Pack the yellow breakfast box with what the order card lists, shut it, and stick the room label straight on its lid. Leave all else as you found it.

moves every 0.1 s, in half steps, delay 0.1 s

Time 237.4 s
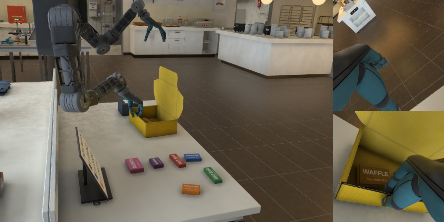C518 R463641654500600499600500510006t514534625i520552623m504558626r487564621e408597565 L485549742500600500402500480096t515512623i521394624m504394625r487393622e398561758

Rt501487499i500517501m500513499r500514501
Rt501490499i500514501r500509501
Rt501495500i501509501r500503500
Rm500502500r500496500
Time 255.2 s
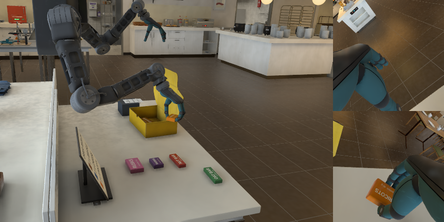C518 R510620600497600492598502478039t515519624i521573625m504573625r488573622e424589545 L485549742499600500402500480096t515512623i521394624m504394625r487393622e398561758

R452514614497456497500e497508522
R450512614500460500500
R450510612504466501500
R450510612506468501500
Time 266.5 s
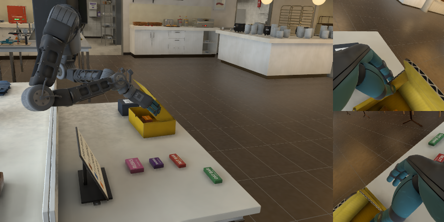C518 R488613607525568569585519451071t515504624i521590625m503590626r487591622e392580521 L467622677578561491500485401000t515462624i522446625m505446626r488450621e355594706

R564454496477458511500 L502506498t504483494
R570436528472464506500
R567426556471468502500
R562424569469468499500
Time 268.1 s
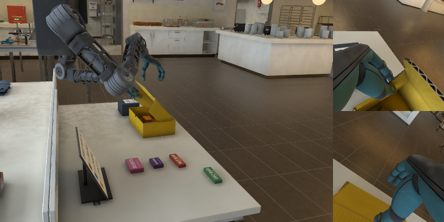C518 R483591661500600500592500539072t515503624i521590625m503590626r487591622e456574566 L467622677578561491500485401000t516462624i522447625m505447625r487450621e355595706

hold
hold
L500500500500500500500
hold
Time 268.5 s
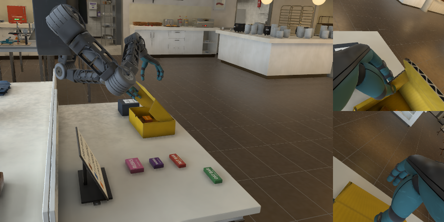C518 R483591661499600500592501540072t515503624i521590625m503590626r487591622e456574566 L467622677579561491500485401000t516462624i522447625m505447625r488451621e355595706

hold
hold
hold
L500500500500500500500
hold
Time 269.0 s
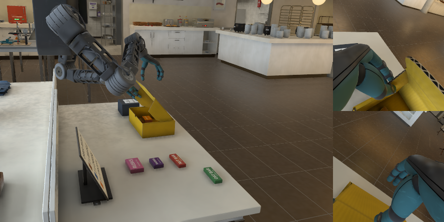C518 R483591661499600500592501540072t515503624i521590625m503590626r487591622e456574566 L467622677579561492501486401000t516462624i522447625m505447625r488451621e355595706

hold
hold
R498500500 L500508498497502503500t501490497i499505498m500503498r500502499
R497502497 L500512498495504505500t500498500i500501500m500501500r500501500
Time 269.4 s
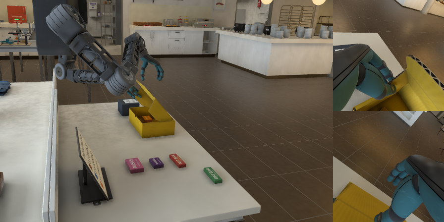C518 R483591661499600500592501540072t515503624i521590625m503590626r487591622e456574566 L467622677579561492501486401000t516462624i521447625m505447625r488451620e355595706

R495504495500502500500 Lt500502500i500498500m500498500r500498500
R493504494500504498500 L500506498t501503500i500496500m500496500r500496500
R493504494 L500502498t500507499i500491500m500493499r500491500
R495504495500502500500 L498500500t500514499i500486500m500486499r500481501
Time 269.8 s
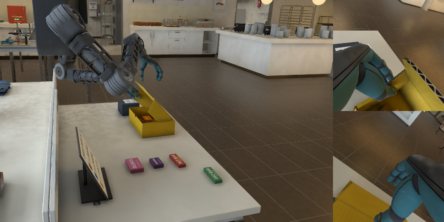C518 R481592660500600500592500538072t515504624i521590625m503590626r487591622e455575565 L467623677578562490500484401012t516468624i522440625m505442625r487444621e354595706

R497504495 L496496499t499510500i500486500m500486500r500485501
R497504497t500499500 L490492498i500493500m500491501r500490501
R496504499 L481484494r500497500
R494506499t500498500 L469476493500502500500m499500500
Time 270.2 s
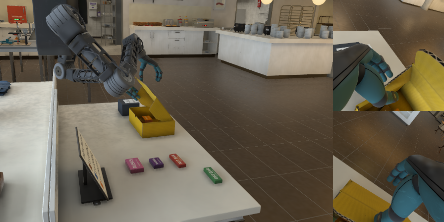C518 R481592660500600500593500538072t515504624i521590625m503590626r487591622e455575564 L465621676578562490500484401031t515476624i522430625m505430625r487431622e353594706

R489510495t499498500 L455474492502506500500
R483518492 L443480491502510500500t500505500i499494500m500495500r500494500e458480533
R474526490 L432500493504520499500t500517500i499483500m500484500r500487501e451466561
R466534488t499498500 L432518503506532499500t500524500i500477500m500476500r500479501e451452587
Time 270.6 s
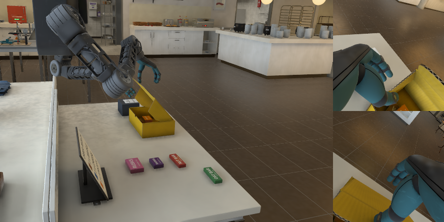C518 R477595658500600500593500538072t515503624i521590625m503590626r487591622e453577562 L453617674577562484492486401043t515482625i521424625m504424625r487425622e344590713

R462542487 L452526520509542504500t500519500i500482500m500482500e472448604
R464546486 L486524536512546511500m500490500r500488499e501448613
R468546487 L525512553514548518500r500494499e536450613
R470548487 L555500564517550522500e562452608
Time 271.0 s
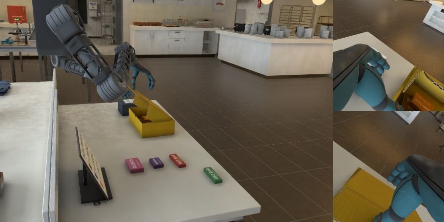C518 R469606655500600500593500538073t515502624i521590625m503590626r487591622e448580558 L450622682561572465457492410080t515501625i521406625m504406625r487406622e344579736

R472552488 L570492571519548523500e577450604
R474554488t500499500 L574492572521548523500e584444593
R476554488 L574492570524548522500e580440580
R477554491 L574492570524548520500e576440564
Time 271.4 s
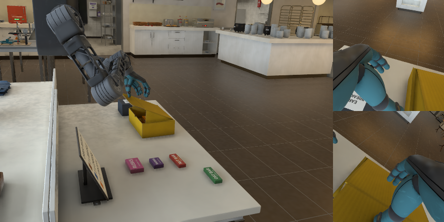C518 R464615653499600500593500538073t515503624i521590625m503590626r487591622e443583553 L463622695537584461432496427080t515501625i521406625m504406625r487405622e360567756

R483554492 L574492570527548516500e569446548
R485552493 L573492566527548514500e564456535
R489538495500500498500 L566498552528548511500e559468522
R493526496 L560504534527550508500e553484510
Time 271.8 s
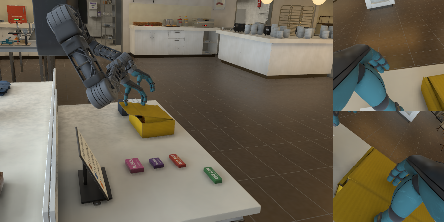C518 R461625652500600500593500538073t515503625i521590625m503590626r487591622e439584551 L478621709516594470411500455080t515501625i521406625m504406625r487405622e374558764

L548514507523550505500e549500499
L540522478520552501500
L532528458519554496500
R500500500 L528532451517554496500
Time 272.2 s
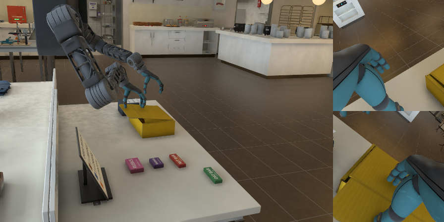C518 R460627652500600500593500538073t515502625i521590625m503590626r487591622e439585550 L487625707505598482400503492080t515501625i521406625m504406625r487405622e384559762

L524534448518554494500
L524532448516554491500
L522530450514550491500
Rt500501500 L520526457512544492500
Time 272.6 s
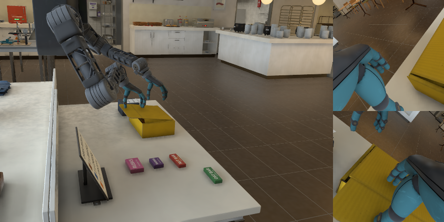C518 R461627652500600500593500538074t515502624i521590625m503590626r487591622e439585551 L492633696505600493406507534080t515501625i521406625m504406625r487405622e394563758

L515520469510534494500
L510512482505522495500
L504506491
hold
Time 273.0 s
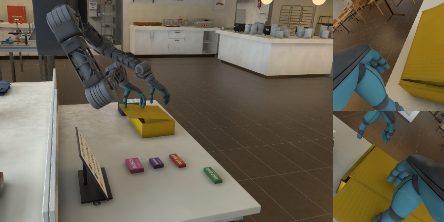C518 R461627652500600500593500538073t515502624i521590625m503590626r487591622e439585551 L494635692507600495412508547080t515501625i521406625m504406625r487405622e399563756

Rt501501500 L498500500500500500500
L500500502
L500500502
R500502500t501499500i500502501m501502500r500501500
R498504500 L497504497
R496510499500500498500i500501500 L494508492
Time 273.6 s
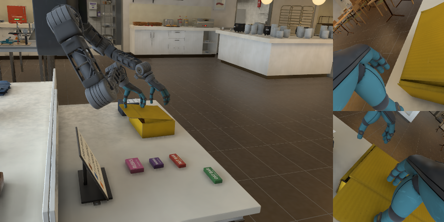C518 R461627652500600500593500538074t515503624i521592626m504591626r487592622e439585550 L494635692507600495412508547080t515501625i521406625m504406625r487405622e399563756

R494516499501502494500t500498500 L491514486
R494522499502502490500 L487518483
R494524499504502491500 L484522480502502500500
R495526497505502489500t500498500i500501500m500501500r500502500 L484522480
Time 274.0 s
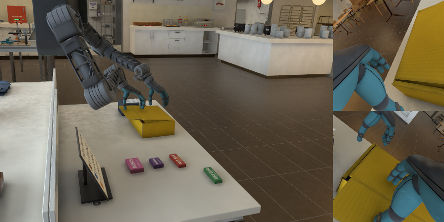C518 R460630652505600502593495537076t515502624i521592625m504592626r487592622e436586550 L492638689507600495412508547080t515501625i521406625m504406625r487405622e398566755

R495524497507502479500 L489516485
R497524497511500468500i501500500m499500500r501500500 L494510492
R498526500516500456500i500499500r500499500e479504485 L497506497
R502526498519500451500t500501500m500499500r500499500
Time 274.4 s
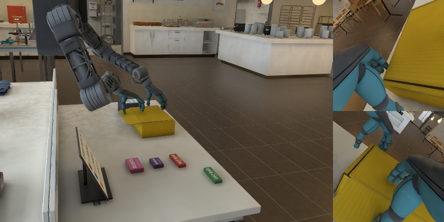C518 R460635652522597508591477535080t515498624i521593625m504593626r488593622e432587547 L490641686507600496413508548080t515501625i521406625m504406625r487405622e398567753

R506524501517500451500t500505500
R508518502516500458500t500497501i500508500m500507500r500507500
R502506500510500476500t500489499i500514499m500514500r500514500
R497492497t501487498
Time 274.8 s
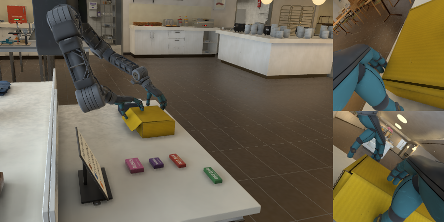C518 R461637652550584519579446530090t514495625i521600625m504599626r487600622e428588547 L490642686507600496413508548080t515501625i521406625m504406625r487405622e398567753

R487476493497500503500t502488496
R479460491495500511500t502491497e505494485
R474452488495500515500e505492485
R476452490495500515500t499500500e503494488
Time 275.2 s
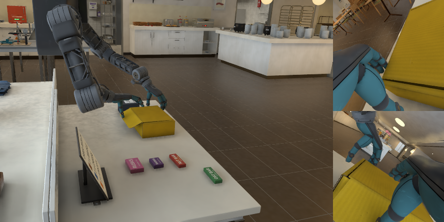C518 R457631651545587518582451531096t516483621i521606624m504606626r487607622e429588544 L490642686507600496413508548080t515501625i521406625m504406625r487405622e398567753

R479462493495500513500t499504502
R487474495496500509500t499505502
R493488496
R498496500
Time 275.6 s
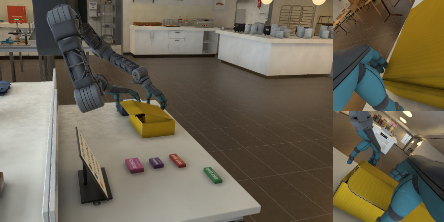C518 R453624649538591515585460533096t515487623i521606624m504606626r487607622e428587543 L490641686507600496413508548080t515501625i521406625m504406625r487405622e398567753

hold
Rt500501500
R502500500
R508500502499500504500
R517498506496500507500
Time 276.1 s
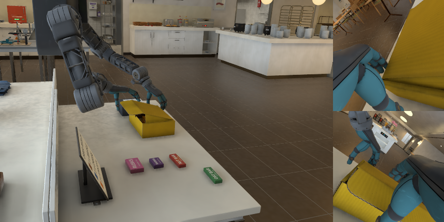C518 R453624649537592514585460533096t515488623i521606624m504606626r487607622e429587543 L490641686507600496413508548080t515501625i521406625m504406625r487405622e398567753

R530498511496500507500
R538498515498500508500
R542502516499500504500
R544504516501500496500e521496515
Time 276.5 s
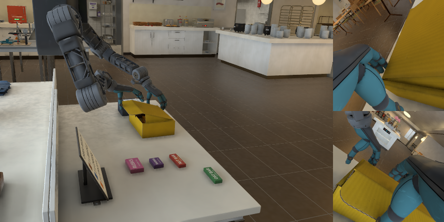C518 R459624651532594513588465534096t515486622i521606624m504606626r487607622e432587546 L490641686507600496413508548080t515501625i521405625m504406625r487405622e398567753

R545506518e522494513
R547506517503500495500t501505502e517496514 Li502503501
R547508517503500495500t501506502e515496514 Li503505501
R545508516t502509503
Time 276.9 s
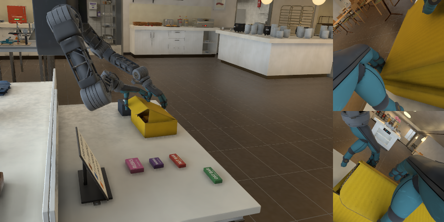C518 R468625655535593514586463534096t514481620i521606624m504606626r487607622e435586548 L490641687507600496412508547082t515501625i518402625m504406625r487405622e398567753

R545508518t502511504 Li503506501
R544506516t502510503 L495500495i504506501
R534504512500502500500t502509503
R523502509t502508502
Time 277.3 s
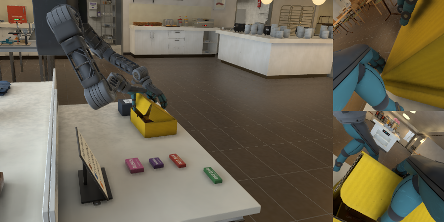C518 R477627658535593514586462534096t514488623i521606624m504606626r487607622e438585552 L490641687507600496412508547080t515501625i520406625m504406625r487405622e398567753

R511500507
R505500503
Rt503505501
Li502502500
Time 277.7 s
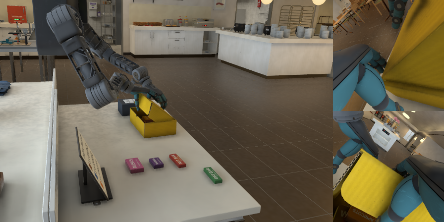C518 R479627659535593513586462534096t515491623i521606624m504606626r487607622e438585552 L490641687507600496412508548080t515501625i521407626m504406625r487405622e397567753

Rt503503501
R502500500500500500500t502502500
Rt502501500 Li502501501
hold
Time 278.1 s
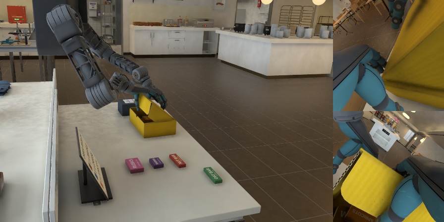C518 R479627659535593514586463534096t516491623i521606624m504606626r487607622e439585552 L490641687507600496412508548079t515501625i522407625m504406625r487405622e397567753

hold
Li502501500
Li501500500
hold
Li501500500
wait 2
Rt501502500
Li501500499
hold
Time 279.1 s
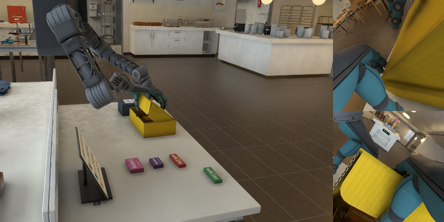C518 R479627659535593514586463534096t516491623i521606624m504606626r487607622e439585552 L490641687507600496412508548080t515501625i521406626m504406625r487405622e397567753

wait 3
Li500500501
R500500500
hold
Rt500501501
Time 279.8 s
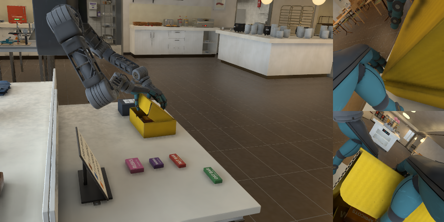C518 R479627659535593514586462534096t516491622i521606624m504606626r487607622e438585552 L490641686507600496413508548080t515501625i521405625m504406625r487405622e397567753

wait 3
Li502501500
hold
Rt501503501
hold
Rt501503500
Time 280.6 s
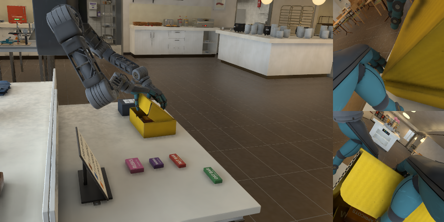C518 R479627659535593513586463534096t515489623i521606624m504606626r487607622e438585552 L490641687507600496413508548080t515501625i521405625m504406625r487405622e397567753

R495496497500500498500
R487488493503500495500
R472478488504498491500t501502501e496498483 Li501501500
R458468484505498489500t500505502i500498501m500496500r500498500e493498478
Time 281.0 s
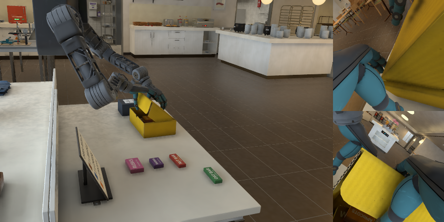C518 R475624657539591516584458534096t516490623i521606624m504606626r487607622e438585550 L490641686507600496413508548080t515501625i521406625m504406625r487405622e397567753

R451460481i500497501m500497500r500497500
R449458480500500502500i500499501m500500499r500499500 Li501501500
R458454484495500513500t499504502i500496501m500501500r500494500
R474450490490500524500t499507501i500498500m500499500
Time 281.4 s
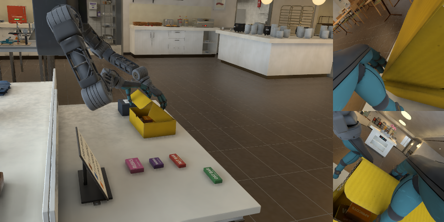C518 R466616654537591515585460534093t516495625i521602625m504604625r487603622e435585546 L490641686507600496413508548080t515501625i522406625m504406625r487405622e397567753

R498450500487500530500t500511501i500495501m500496500r500495500e524492522
R522454511488500528500t500501499i500497500m500495500r500496500e535490535
R533462516491500521500t500493499i500496500m500495500
R530476513495500513500t500496499i500501500m500499500 Li499500500
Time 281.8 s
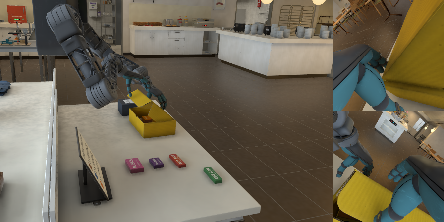C518 R469606655518598507591480536086t515497625i521596626m504599625r487596622e441584552 L490641686507600496413508548080t515501625i522406625m504406625r487405622e397567753

R519488506498500508500t500507500i500498500m500498500 Li499499500
R510496502t500501500i500501500m500499500
Rt500504501i500495500m500496500
Rt500496499i500499499m500498500
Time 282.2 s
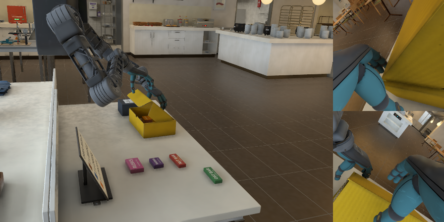C518 R471605656516598507591482537079t515501625i521594626m504596625r487596622e443583554 L490641686507600496413508548080t515501625i521406625m504406625r487405622e397567753

Ri500501499r500499500
R498504500t500499500i500501500m500499500r500498500
R496510499498498500500t500507501i500496501m500496500r500494500
R495522497t500505500i500494500m500495500r500495500
R497532497500498498500t500502500i500496500m500495500r500496500
